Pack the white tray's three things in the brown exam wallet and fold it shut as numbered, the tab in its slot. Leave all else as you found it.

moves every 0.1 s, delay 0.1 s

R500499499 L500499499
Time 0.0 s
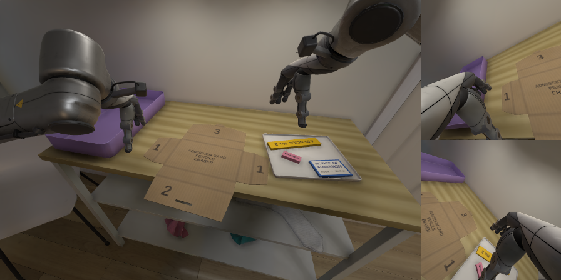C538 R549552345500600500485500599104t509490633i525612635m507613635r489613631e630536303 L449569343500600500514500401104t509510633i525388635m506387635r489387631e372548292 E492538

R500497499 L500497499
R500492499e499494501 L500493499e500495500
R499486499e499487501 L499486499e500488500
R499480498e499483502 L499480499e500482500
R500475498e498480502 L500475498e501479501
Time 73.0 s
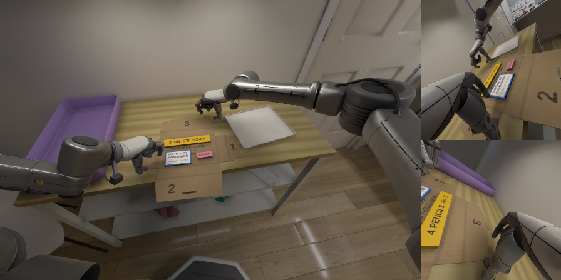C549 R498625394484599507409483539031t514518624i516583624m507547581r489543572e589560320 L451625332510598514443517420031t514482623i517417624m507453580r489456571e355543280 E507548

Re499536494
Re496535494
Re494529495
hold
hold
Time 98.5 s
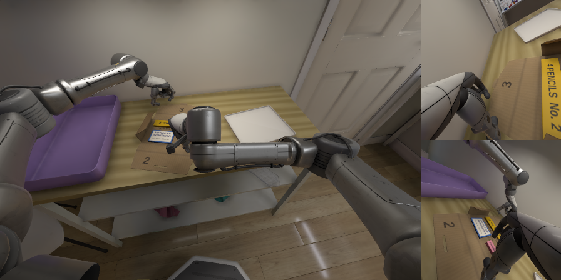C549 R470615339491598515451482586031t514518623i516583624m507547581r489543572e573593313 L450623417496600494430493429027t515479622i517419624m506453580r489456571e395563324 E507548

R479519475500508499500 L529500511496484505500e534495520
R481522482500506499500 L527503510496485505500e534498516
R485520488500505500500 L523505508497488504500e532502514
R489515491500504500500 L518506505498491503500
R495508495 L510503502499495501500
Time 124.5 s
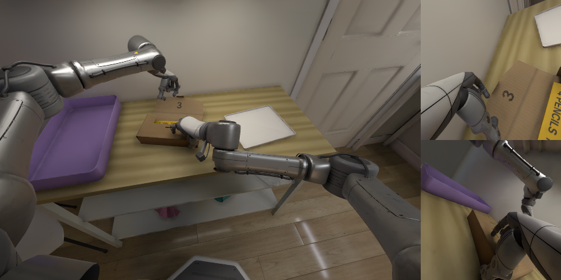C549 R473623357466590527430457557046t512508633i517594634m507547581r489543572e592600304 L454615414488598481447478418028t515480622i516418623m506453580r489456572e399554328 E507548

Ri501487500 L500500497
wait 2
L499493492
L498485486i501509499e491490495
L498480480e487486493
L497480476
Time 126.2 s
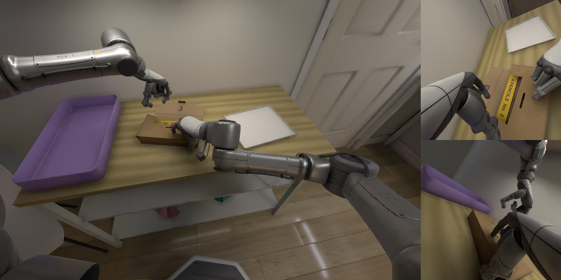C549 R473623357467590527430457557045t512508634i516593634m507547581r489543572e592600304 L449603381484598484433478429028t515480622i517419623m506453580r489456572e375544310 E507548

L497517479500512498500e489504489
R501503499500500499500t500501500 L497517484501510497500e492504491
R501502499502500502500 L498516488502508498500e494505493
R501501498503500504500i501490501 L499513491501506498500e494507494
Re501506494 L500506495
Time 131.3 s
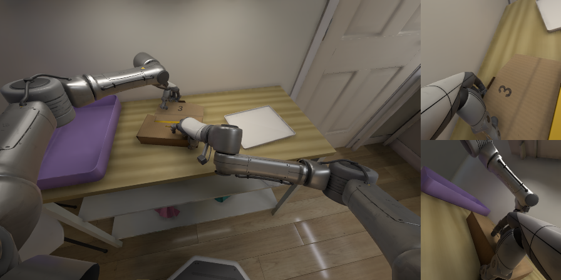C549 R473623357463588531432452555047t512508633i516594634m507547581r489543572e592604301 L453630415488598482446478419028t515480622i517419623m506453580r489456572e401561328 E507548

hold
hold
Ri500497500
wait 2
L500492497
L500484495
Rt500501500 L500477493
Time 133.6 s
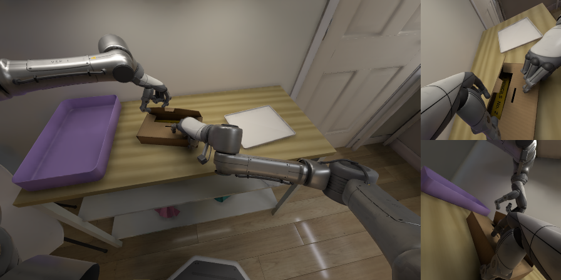C549 R473623357463588530432452555046t512508633i516594634m507547581r489543572e592604301 L448607376484598487427479435028t515480622i516419623m506453580r489456572e372544307 E507548

L497518485501509498500
L498515489501507498500
Ri500497501 L499507494
Ri500497501 L500503497
hold
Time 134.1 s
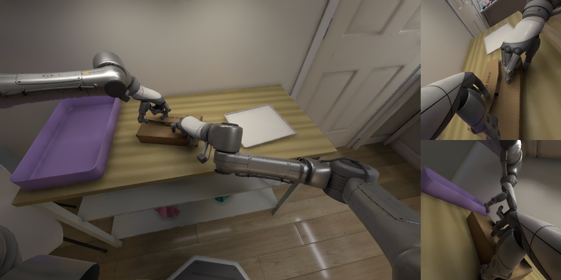C549 R473622357463588530432452555046t512509633i516594634m507547581r489543572e593603302 L447612371486599491419483444027t515480622i517420623m506453580r489456572e370544304 E507548

hold
Li500500501
hold
Li500499500
Li500499500
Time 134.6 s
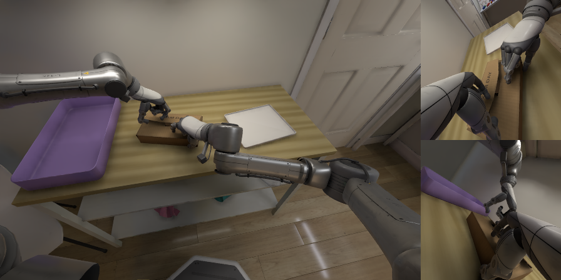C549 R473622357463588530432452555045t512509633i516594635m507547581r489543572e593603302 L447612371486599490419483444027t515480622i517420624m506453580r489456572e370545304 E507548

Li500498500
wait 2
R502500498500495499500 Li499498501
R502501497500490499500
R502501497 Li499498501
R502500499499497500500 L501500499
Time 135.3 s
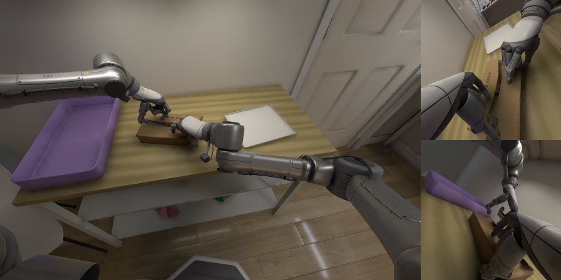C549 R473622356461588528427452549045t512510633i516594634m507547581r489543572e595599303 L447612371486599490419483444028t515480622i517419624m506453580r489456572e370545304 E507548

hold
Rt500499500i502496500
Li499498500
hold
hold
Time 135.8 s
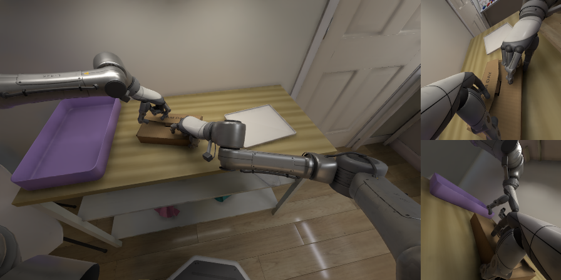C549 R474622356460588527427452549045t512509633i516594634m507547581r489543572e596599303 L447613371486599490419483444028t515480622i516418623m506453580r489456572e370545304 E507548

Rt500499500
hold
Ri501495501
hold
Rt500498500
R501501499500499499500 Li500499500
R501501499500498499500
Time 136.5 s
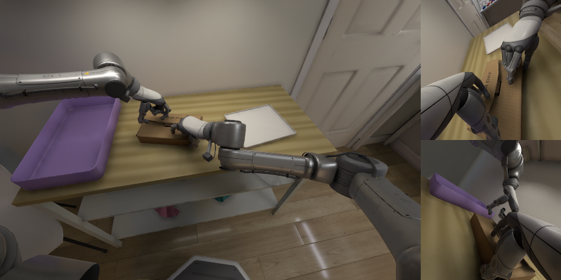C549 R474622356460588527427452549045t512509633i516594635m507547581r489543572e596599304 L447613371486599490419483444028t515480622i516418623m506453580r489456572e370545304 E507548

L501502498
L501504497
Ri501495500 L500506497i500500501
L500506497
L500506497
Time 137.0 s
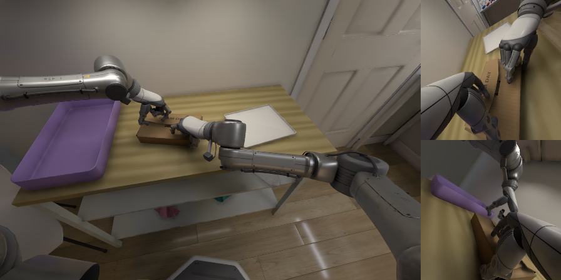C549 R474622356460588526427452548045t512509633i516594635m507547581r489543572e596598304 L447615371486599490419483444028t515480622i516418624m506453580r489456572e369546304 E507548

Rt500498500 L500506498
L501506498i500501500
L500506498
Ri500496500 L500505497
L500503498
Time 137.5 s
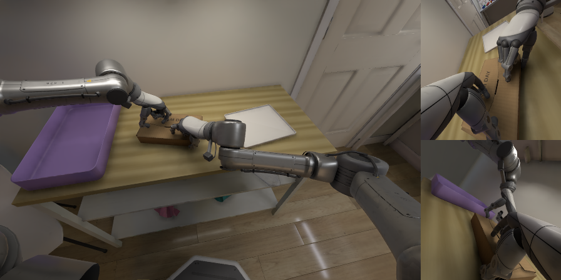C549 R473622356460588526426452548046t512508633i516593635m507547581r489543572e596598304 L447617370486599491419483444028t515480622i517419623m506453580r489456572e369547303 E507548

L500498499
L500493500
L501489502
L502488502
L501492501
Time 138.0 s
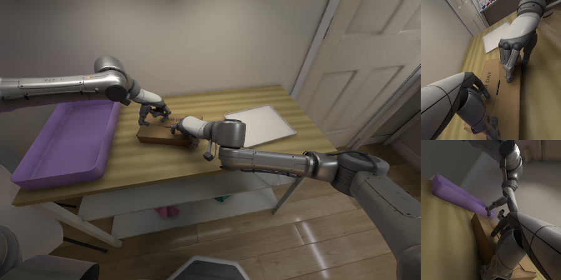C549 R474622356460588526426452548046t512508633i516593635m507547581r489543572e596598304 L447614371486599490419483444028t515480622i516419624m506453580r489456572e370545304 E507548

hold
hold
hold
R502494495t499495501i501501501 L499492499t499504503i500496502
R504487491t499494501i501504501 L494485500t498507506i500493505
R509482489t499496501i500505501 L485482500t498510509i500490509
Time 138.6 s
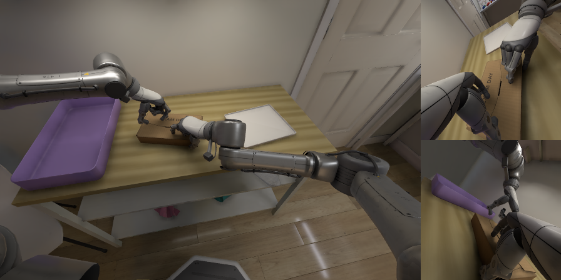C549 R474620355460588526426453548049t511505634i517593635m507547581r489543572e597597304 L446611371486598490419483444031t514482624i516416625m506453580r489456572e369543302 E507548

R516481488t500499500i500504500 L475483501t498510509i500490509
R523480488t500501500 L468484502t498510505i500493505
R528479488 L466484502t499505502i500495502
R530478488 L465484502
R530479488 L466484502t500501500
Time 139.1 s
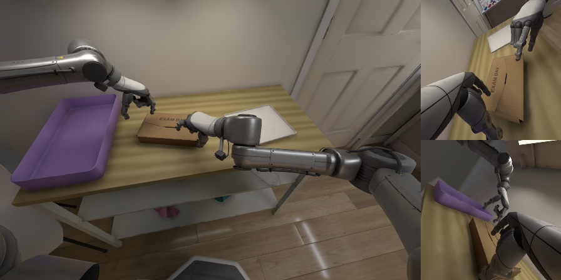C549 R485610349460588526426452548054t511503634i517598635m507547581r489543572e610589301 L431603372486599490419483444051t511496634i516403635m506453580r489456572e363538294 E507548

R530479488e530475491 L472487502i500499500
R529480488e529474490 L480491501e498493496
R523483491 L490495501
R516488493 L497497500
R508494496
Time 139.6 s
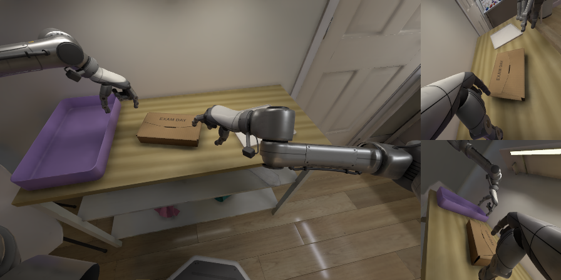C549 R499600344460588526426452548054t511503634i517598635m507547581r489543572e623579296 L419598374486599490419483444053t511496634i516401635m506453580r489456572e362535291 E507548

hold
hold
R501500499
hold
hold
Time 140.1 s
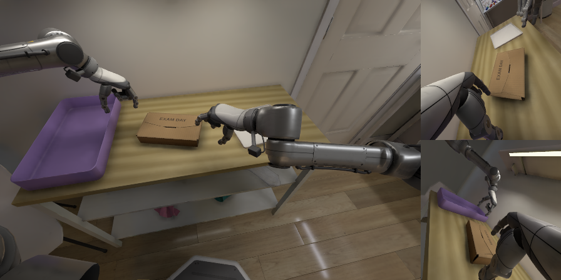C549 R500599343460588526426453548054t511503634i517598635m507547581r489543572e624578296 L420598374486598490419483444053t511496634i516401635m506453580r489456572e362534291 E507548

hold
hold
hold
hold
hold
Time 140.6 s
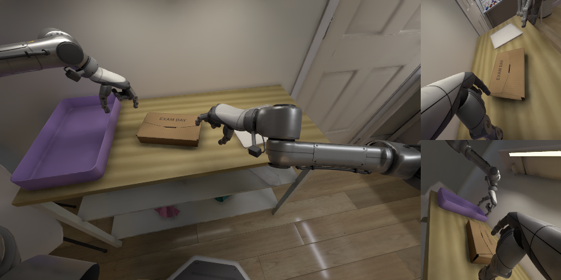C549 R500599343460588526426453548054t511503634i517598635m507547581r489543572e624578296 L420598374486598490419483444053t511496634i516401635m506453580r489456572e362534291 E507548

done
